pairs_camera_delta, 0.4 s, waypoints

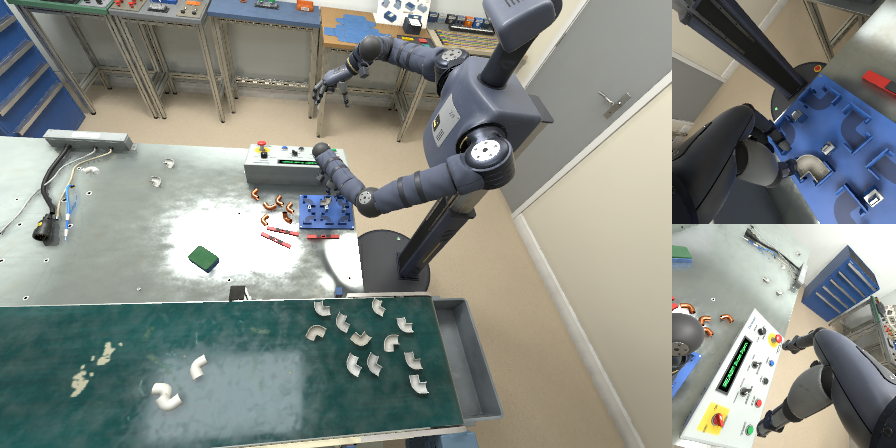R -17 -452 1044, -12 55 83, -99 -8 -9, 96, tips 15 -12 123, 24 101 126, 6 106 126, -10 40 66, -21 39 60. L -15 -130 1211, -30 48 82, -94 -28 -18, 5, tips 15 -33 125, 16 -61 125, 6 -44 74, -10 -41 66, -21 -39 60. Base. Camera 1011, 13 -55 -83

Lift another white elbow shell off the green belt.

R: position x=+0 y=+0 z=+0 thumb thumb_x=+0 thumb_y=+0 thumb_z=+0 index index_x=+0 index_y=+4 index_z=-2 middle middle_x=+0 middle_y=-1 middle_z=+0 ring ring_x=+0 ring_y=+0 ring_z=+0 little little_x=+0 little_y=+0 little_z=+0 | L: position x=+3 y=-12 z=-18 rotation rx=-0.1 ry=-0.1 rz=+0.0 grip=+1 thumb thumb_x=+0 thumb_y=+0 thumb_z=+0 index index_x=+0 index_y=+0 index_z=+0 middle middle_x=+0 middle_y=+0 middle_z=+0 ring ring_x=+0 ring_y=+0 ring_z=-1 little little_x=+0 little_y=+0 little_z=+0 | base forward=+0 left=+0 turn_left=+0.0
